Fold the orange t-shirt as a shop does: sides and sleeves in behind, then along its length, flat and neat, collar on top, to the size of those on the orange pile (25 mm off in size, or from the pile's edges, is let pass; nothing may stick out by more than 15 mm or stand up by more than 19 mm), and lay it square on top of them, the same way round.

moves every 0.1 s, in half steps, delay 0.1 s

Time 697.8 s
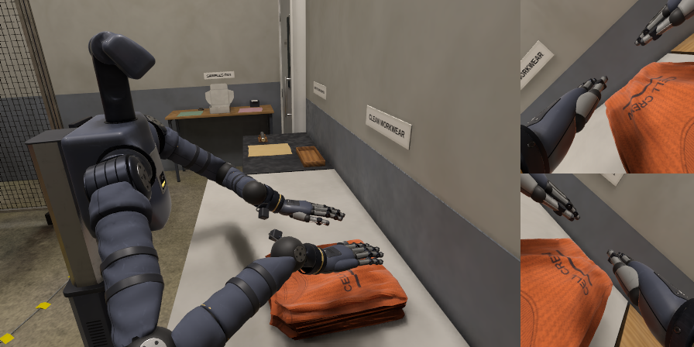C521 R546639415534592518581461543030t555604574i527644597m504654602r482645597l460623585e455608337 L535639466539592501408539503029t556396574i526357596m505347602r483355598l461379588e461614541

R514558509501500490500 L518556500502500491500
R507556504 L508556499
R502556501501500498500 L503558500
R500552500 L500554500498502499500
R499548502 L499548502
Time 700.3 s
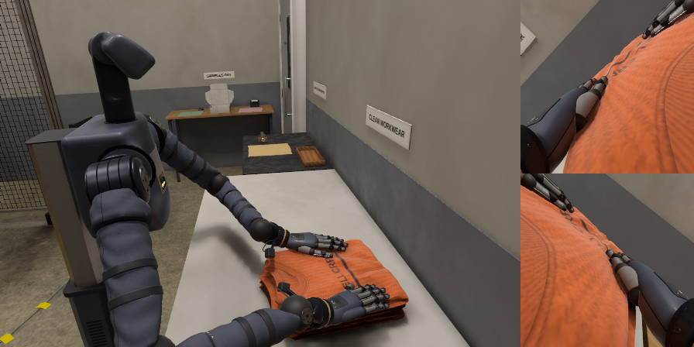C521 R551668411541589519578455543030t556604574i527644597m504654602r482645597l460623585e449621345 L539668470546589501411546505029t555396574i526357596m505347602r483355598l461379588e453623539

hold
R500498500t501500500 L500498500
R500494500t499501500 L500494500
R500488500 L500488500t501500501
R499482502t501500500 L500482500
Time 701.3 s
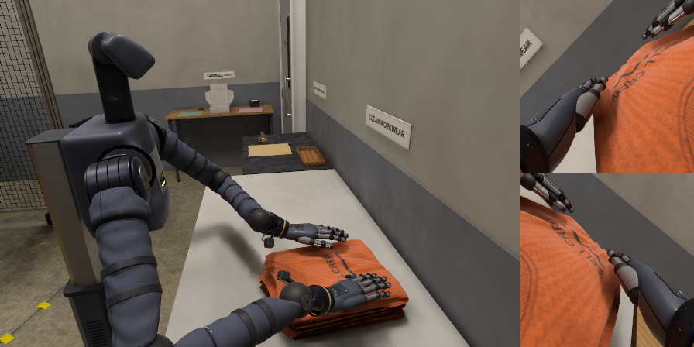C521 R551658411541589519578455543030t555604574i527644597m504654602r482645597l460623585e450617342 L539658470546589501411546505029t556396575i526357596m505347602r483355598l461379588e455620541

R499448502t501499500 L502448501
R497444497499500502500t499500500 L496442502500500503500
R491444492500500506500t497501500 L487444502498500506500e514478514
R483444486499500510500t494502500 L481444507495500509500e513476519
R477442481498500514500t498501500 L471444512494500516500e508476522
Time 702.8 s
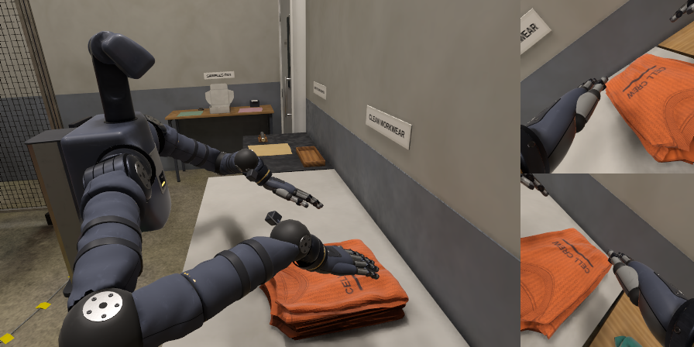C521 R533627397504599517589489544030t555604574i527644597m504654602r482645597l460623585e451577323 L516627477510598486401511500029t556396575i526357596m505347602r483355598l461379588e457607555

hold
hold
R522500521502498491500 L529502490502500491500
R545504543504498483500 L558504478506502484500
R559512555502496479500 L576510472507502480500
R565518560502496476500 L583518470507502477500
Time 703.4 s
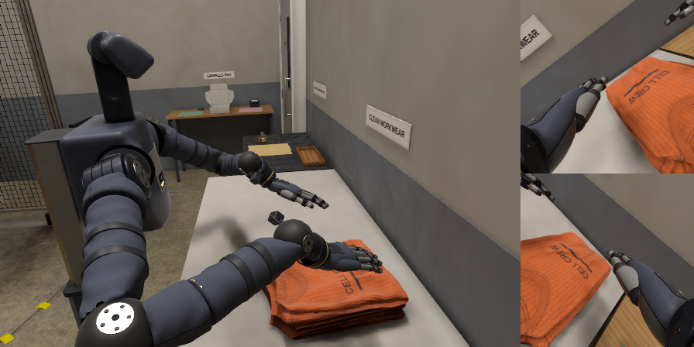C521 R538627401509598518588483544030t555604574i527644597m504654602r482645597l460623585e454585326 L522627475516598488401516501029t556396575i526357596m505347602r483355598l461379588e459607552

R564526564504496474500 L583528470508502475500e522504461
R559534563504496474500 L580536471508502475500e519506459
R553544555504498477500 L573544473507502477500e512514458
R548552546503498481500 L562552476506502481500e505520460
R537556534502498486500e514532536 L545556483504500485500e500522466
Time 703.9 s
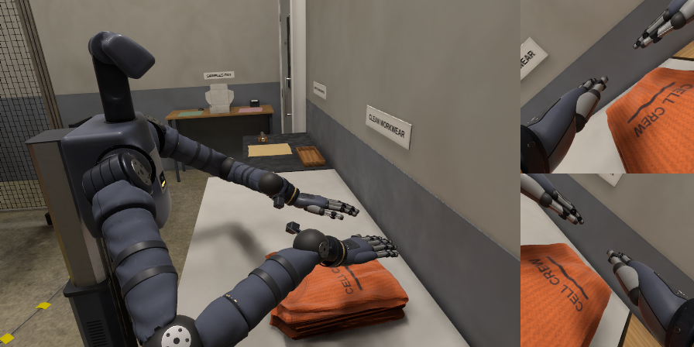C521 R555635418530593522581463547030t555604574i527644597m504654602r482645597l460623585e464607341 L545636467536593495407536505029t556396575i526357596m505347602r483355598l461379588e465609541

R525558523502498488500 L532558487502500488500e495522472
R512558513501498493500 L516558493e491522479
R503556505501500496500 L507556498e489520485
R502554501 L500556500500500497500e486520488
R500554500 L498554499
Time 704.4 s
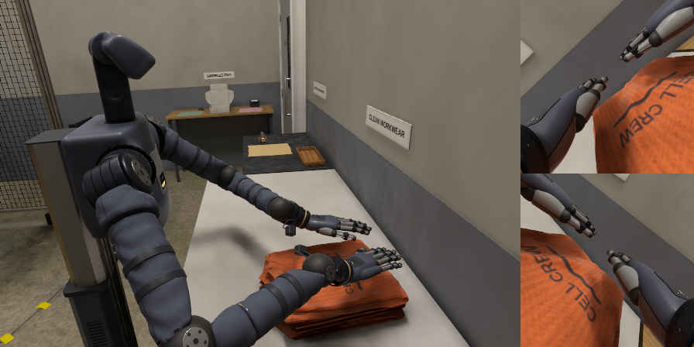C521 R562651424537590524576456548030t555604574i527644597m504654602r482645597l460623585e465615349 L554651464543590497410543506029t556396575i526357596m505347602r483355598l461379588e464615533

R498550499 L500548500
R499542502 L502542501
R500534500 L499536502
R500532500 L497530500
R500528500 L500526500
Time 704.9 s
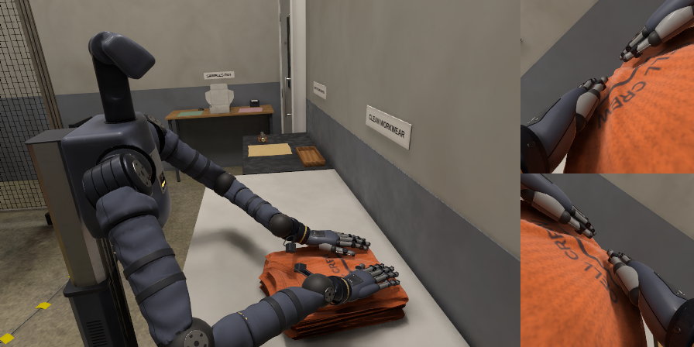C521 R562664424537590524576456547030t555604574i527644597m504654602r482645597l460623585e464619352 L554664464544590497410544506029t556396575i526357596m505347602r483355598l461379588e461619530

R499522502 L500524500
R500516500 L500518500l500501500
R500512500r500500501 L499512502l499498497
L499508502t500500499m500500501l500500499
Ll499496494
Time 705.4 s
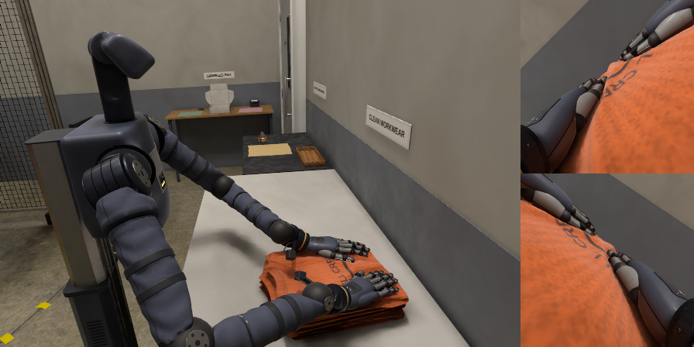C521 R562669424538589524576455547030t555604574i527644597m504654602r482646596l460623585e463621354 L554669464545589497411545506030t556396575i526357596m505346601r483355597l461380589e459621528

Rt501500500i500499500 Lm499501502l499496494
Rr500499501l500500501 L500504500l499496493
R500494500m500499501 L500496500i500500501m499502502l499499496
R500484500r500498501 L499486502m500502502r499501501l499499495
R501474498m500499500r500499501 L500474503t500500501l499499497e510486513
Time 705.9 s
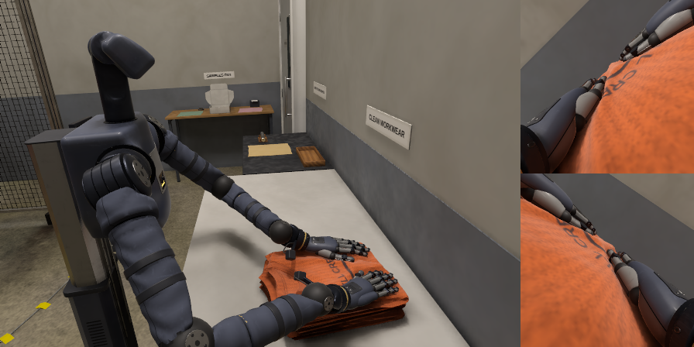C521 R562668424538589524576455547030t556604574i527643596m504654602r483645597l460623585e463621354 L554668464544590497411544506030t555396574i527356596m504346602r483355597l460376585e459621528

R500464500l500500499 L502466501l500500501
R500462500r500501499 L500462500
R500464500l500500499 L498464496m500499499r501500500
R501470490m500501500 L496472486
R504480480 L492482472500502500500
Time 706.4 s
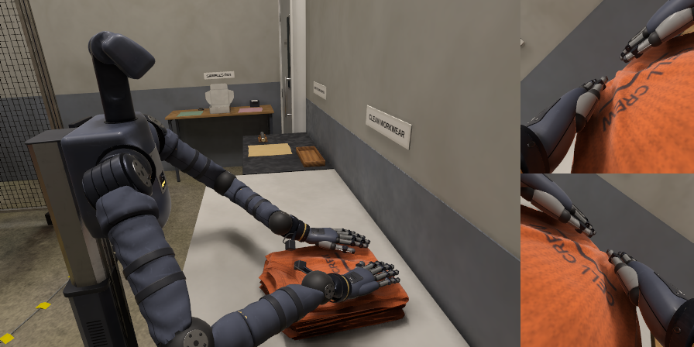C521 R562660424538590524576456547029t556604574i527643597m504653602r483645598l460623585e464618351 L554660464544590497410544506029t556396575i526356597m504347603r482356598l460377585e461618531

R505490470 L486490457500504500500
R505498463 L483496449500504500500
R504506467e505472478 L486506454500504500500e506502471
R504512477e507478485 L490514465
R502522488 L494522482
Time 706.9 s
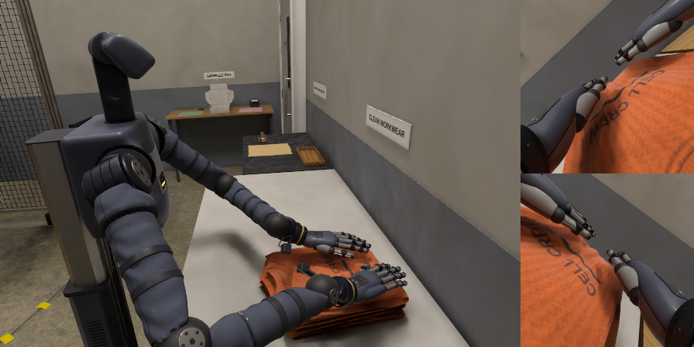C521 R563658416538590524576456547030t556604574i527643597m504654602r483645597l460623585e465611345 L550658453544590496411544509029t555396575i526356597m504346602r483356598l460377585e463619525

R500530497 L498530496
R500532500 L499530502
R499530502 L497530500
R499528502 L498528499
R500524500 L500524500
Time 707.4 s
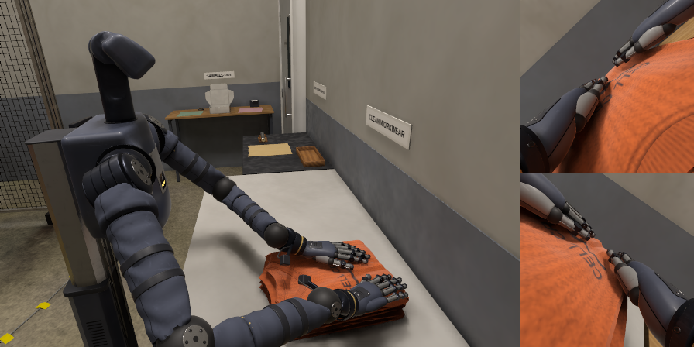C521 R563665415537590524576456547030t556604574i527643597m504654602r483645597l460623585e465612346 L550666450544590495411544509029t555396575i526356597m504346602r483356598l460377585e461621522

R500516500 L500518500
R499510502 L499512502
hold
R500504500
Ri500500501m500499501 Li500501500
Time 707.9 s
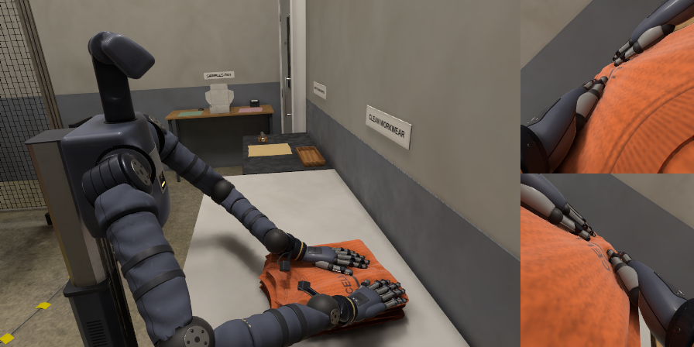C521 R563669415538589524576455547030t556604574i527643596m505654601r483645597l460623585e465614348 L549669450544590495411544509030t555396575i527356597m504346602r483355598l460377585e460623520

R501500498r499500501 L502500501
R500492500m499498501 L502492501
R500482500r499499501 L500482500l501501501
R500472500 L500472500l500500501e511488512
R502464501t499500500m500501500 L500466500
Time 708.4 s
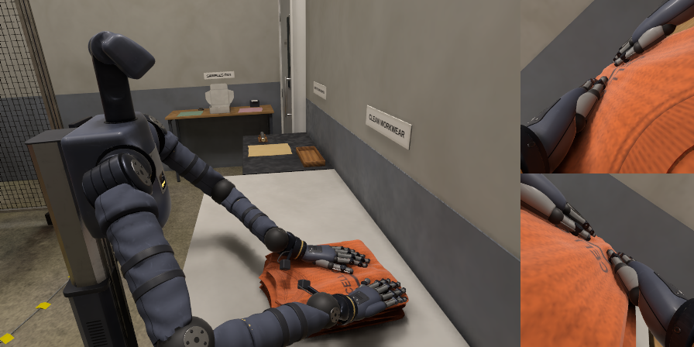C521 R563668415538590524576456547030t556604574i527643597m504653602r482645597l460623585e465613347 L550668450544590495411544509029t555396575i526357597m504346602r483355598l460377585e460622521

R500462500 L502464501
R500466500 L500466500l500500499
R500480500r501500500 L498478499l500499498
R500492500 L500492500
Ll500498498
